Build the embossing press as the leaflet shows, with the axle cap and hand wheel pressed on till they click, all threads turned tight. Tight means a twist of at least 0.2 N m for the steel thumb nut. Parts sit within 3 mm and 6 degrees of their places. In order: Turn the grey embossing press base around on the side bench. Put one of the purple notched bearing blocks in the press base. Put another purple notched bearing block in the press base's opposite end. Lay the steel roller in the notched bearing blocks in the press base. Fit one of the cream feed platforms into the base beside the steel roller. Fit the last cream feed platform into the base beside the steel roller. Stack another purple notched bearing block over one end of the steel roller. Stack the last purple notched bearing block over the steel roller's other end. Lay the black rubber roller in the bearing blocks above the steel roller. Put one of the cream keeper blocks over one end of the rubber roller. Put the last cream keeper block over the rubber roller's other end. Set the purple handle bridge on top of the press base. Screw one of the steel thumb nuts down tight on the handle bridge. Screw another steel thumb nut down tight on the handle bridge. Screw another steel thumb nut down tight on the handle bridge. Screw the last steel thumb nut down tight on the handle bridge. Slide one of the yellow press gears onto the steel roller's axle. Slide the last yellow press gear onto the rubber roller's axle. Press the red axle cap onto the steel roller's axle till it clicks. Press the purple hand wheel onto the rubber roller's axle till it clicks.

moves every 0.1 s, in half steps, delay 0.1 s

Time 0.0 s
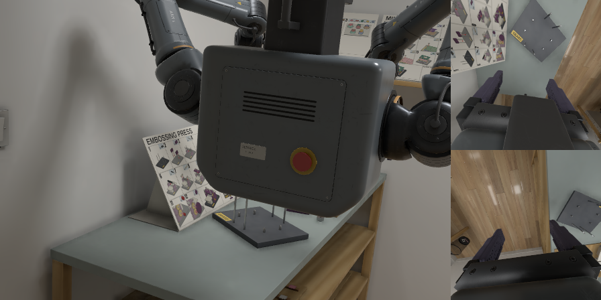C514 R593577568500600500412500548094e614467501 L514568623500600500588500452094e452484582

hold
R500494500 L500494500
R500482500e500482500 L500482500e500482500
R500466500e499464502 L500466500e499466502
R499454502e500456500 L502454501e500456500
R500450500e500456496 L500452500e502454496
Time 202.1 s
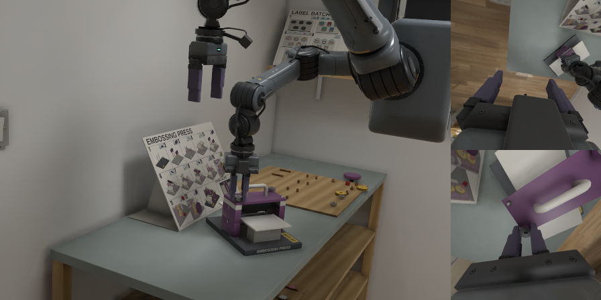C514 R515625606500600500600500500022e560527657 L488548558500600500548500588094e529463496

R499502502500610500500e500498500
R499502502500612500500e500502500
R499502502500612500500e500502500
R500502500500612500500e500504500
R500502500500612500500e500504500
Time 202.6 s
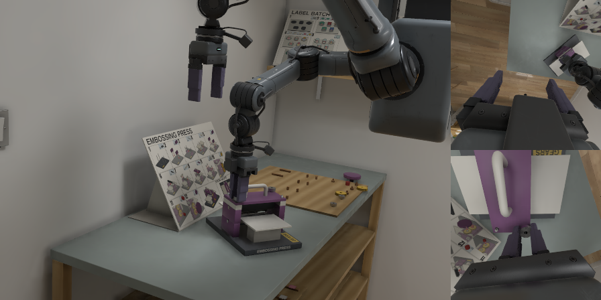C514 R515625606500600500549500413022e560527657 L488548558500600500548500588094e529463496

R500502500500604500512
R500502500500564500500
R500502500500522500500
hold
hold
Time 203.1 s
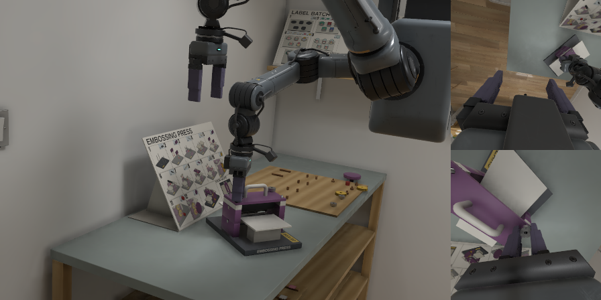C514 R515625606500600500480500402022e560530658 L488548558500600500548500588094e529463496

hold
R500498500500490500500
R500498500500450500500e497482497
R500500500500408500500
R500500500500388500500e496462489
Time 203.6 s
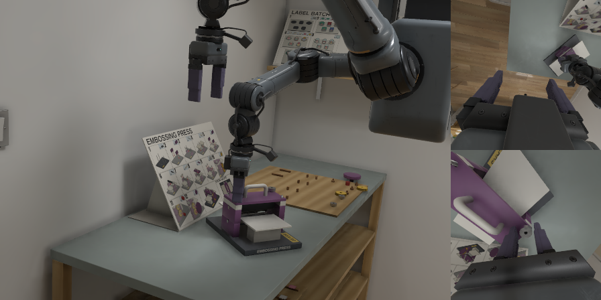C514 R515625607500600500496500400034e560528657 L488548558500600500548500588094e529463496

R500500500500386500500
R500500500500386500500
R500500500500384500500e497462488
R500498500500384500500
R500498500500386500500
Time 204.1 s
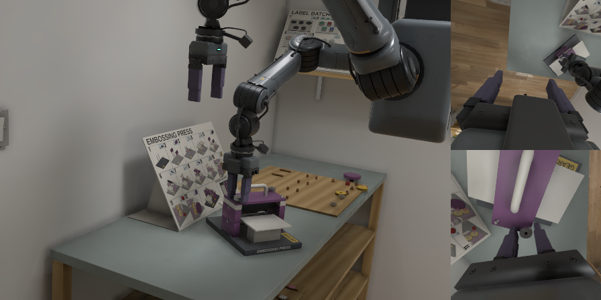C514 R515625606500600500587500450034e559519654 L488548558500600500548500588094e529463496

R500500500500386500500e500490496
R500500500500386500500e500500500
R500500500500384500500e500500500
R500500500500384500500e500502500
R502502501500386500500e500502500
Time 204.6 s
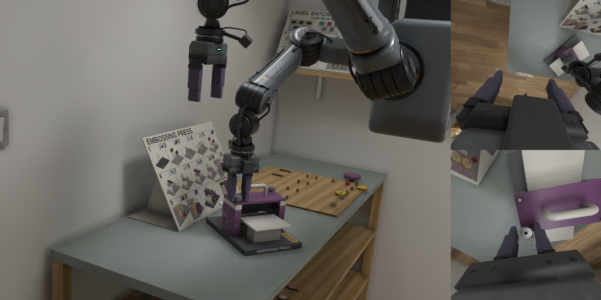C514 R515625606500600500584500555034e558515652 L488548558500600500548500588094e529463496

R500500500500386500500e500500500
R500500500502384501500e500498500
R500500500500384500500e500498500
R500500500500386500500e500502500
R499500502500386500500e500504500
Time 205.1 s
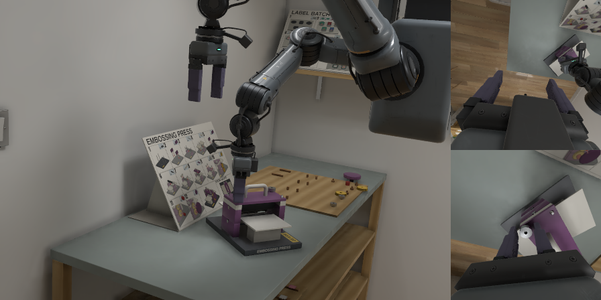C514 R515625606500600500489500599034e558515652 L488548558500600500548500588094e529463496

R500500500500384500500e500500500
R500500500500384500500e500498500
R500500500500386500500e500502500
R500500500500386500500e500502500
R500500500500384500500e500502500
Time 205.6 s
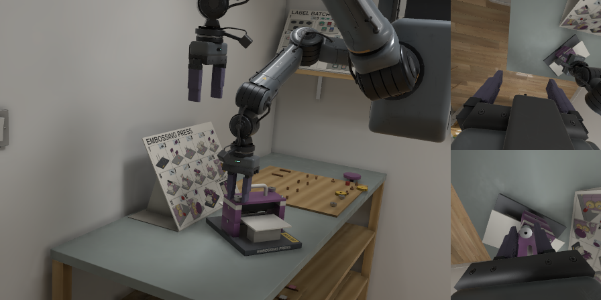C514 R515625606500600500411500546034e558515652 L488548558500600500548500588094e529463496

R500500500500384500500e500496496
R500500500500386500500
R500500500500394500466
R500500500500434500500
R500500500500476500500
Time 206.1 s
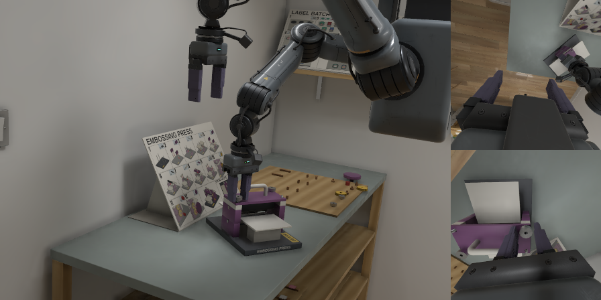C514 R515625606500600500424499435034e558511650 L488548558500600500548500588094e529463496

hold
hold
hold
hold
hold
R499500502500550500500
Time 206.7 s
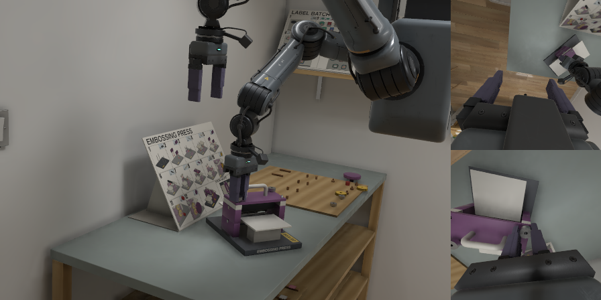C514 R515625606500600500431499427023e558510649 L488548558500600500548500588094e529463496

R499500502500598500500
R499500502500614500500
R500500500500616500500
R500500500500616500500
R500500500500614500500
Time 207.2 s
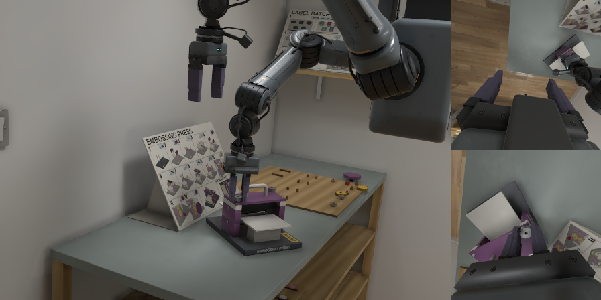C514 R515625606499600500400499499023e559518654 L488548558500600500548500588094e529463496

R500500500500614500500
R500500500498616499500
R500500500499616502500e504524511
R500500500500614500500e501512503
R500500500500614500500e500504500
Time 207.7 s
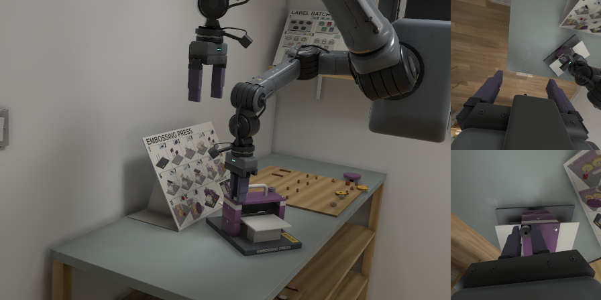C514 R515625606500600500454500589023e560527657 L488548558500600500548500588094e529463496

R500500500500616500500e500502500
R500500500500616500500e500502500
R500500500500616500500e502494501
R500500500500616500500e502494501
R500500500500614500500e500502500
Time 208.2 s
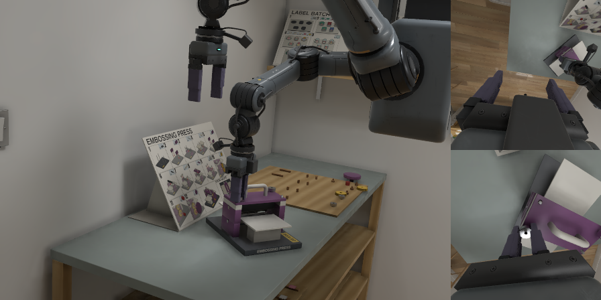C514 R515625606500600500549500587022e560527657 L488548558500600500548500588094e529463496

R500500500500614500500e500502500
R500500500500616500500e500502500
R500500500500616500500e500498500
R500500500500616500500e500496500
R500500500500616500500e503502503
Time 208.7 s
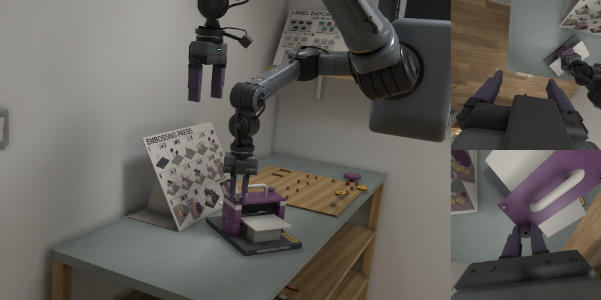C514 R515625606500600500599500485022e560527657 L488548558500600500548500588094e529463496

R500500500500614500500e503504503
R500500500500614500500e500498500
R500500500500616500500e503502503
R500500500500616500500
R500500500500608500512
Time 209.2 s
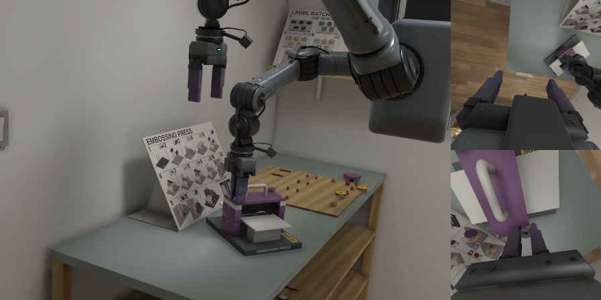C514 R515625606500600500531500405022e560528657 L488548558500600500548500588094e529463496

R500498500500566500500
R500498500500522500500
hold
hold
hold
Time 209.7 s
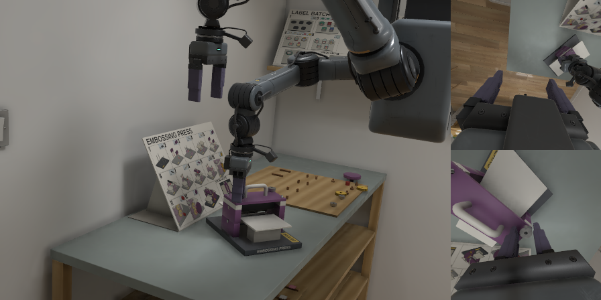C514 R515625607500600500480500402034e560533658 L488548558500600500548500588094e529463496

R500502500500492500500
R500502500500452500500
R500500500500408500500e494468493
R500498500500388500500
R500498500500384500500
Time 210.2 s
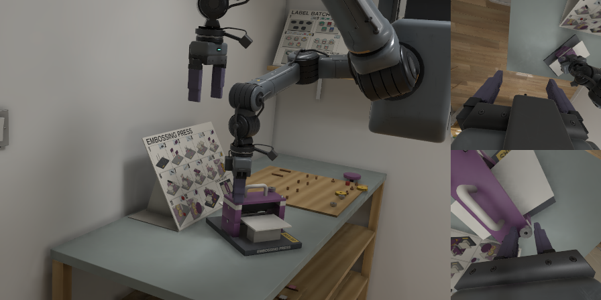C514 R515625606500600500516500401034e560529658 L488548558500600500548500588094e529463496

R500500500500384500500e494466489
R500500500500386500500
R500500500500386500500
R500500500500384500500e497460481
R500500500500384500500
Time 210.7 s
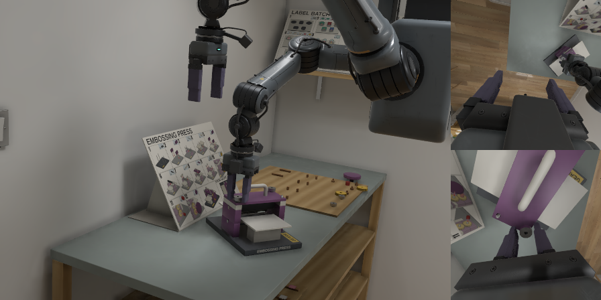C514 R515625606500600500595500470034e559520655 L488548558500600500548500588094e529463496

R502500501500386500500e500478491
R499500502500386500500e500496500
R499500502500386500500e500504504
R501500498500386500500e500504504
R500500500502386501500e500498500
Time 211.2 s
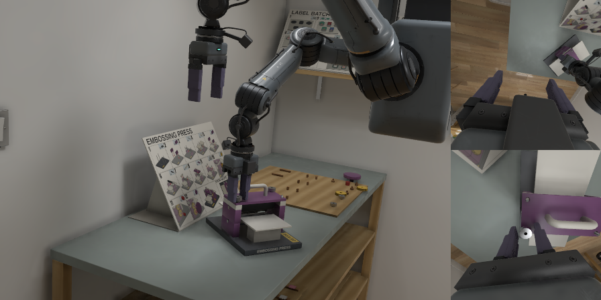C514 R515625607500600500570500571034e558515652 L488548558500600500548500588094e529463496

R500500500500384500500e500498500
R500500500500384500500e500500500
R499500502500386500500e500502500
R500500500500384500500e500498500
R500500500500384500500e500498500
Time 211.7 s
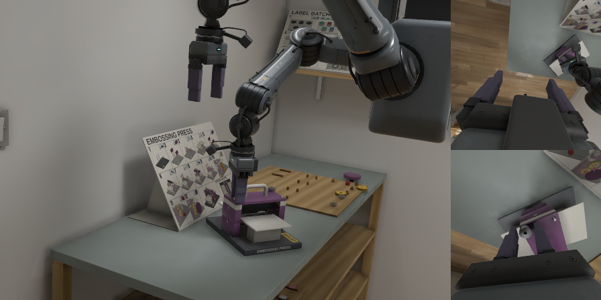C514 R515625607500600500468500595034e558515652 L488548558500600500548500588094e529463496

R500500500500386500500e500502500
R500500500500386500500e500504500
R500500500500384500500e500502500
R500500500500384500500e500502500
R500500500500384500500e500494496
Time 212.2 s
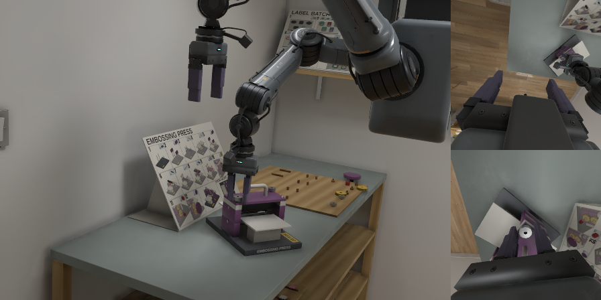C514 R515625607500600500401500515034e558515652 L488548558500600500548500588094e529463496

R500500500500386500500
R500500500500394500466
R500498500501434498500
R500498500500478500500
hold
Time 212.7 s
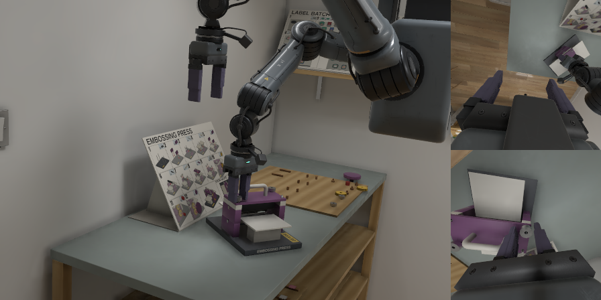C514 R515625607500600500428500430034e558510649 L488548558500600500548500588094e529463496

R500500500500500500500
hold
hold
hold
R500500500500548500500
R500500500500598500500
